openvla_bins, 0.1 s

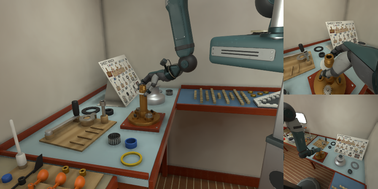R 6 -17 884, -64 77 7, -34 -36 87, 59, tips 15 8 125, 21 80 125, 4 84 125. Base. Camera 408, -4 -95 -30

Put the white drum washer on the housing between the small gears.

128 139 131 128 128 128 117 128 128 128 128 128 128 128 128 128 128 128 128
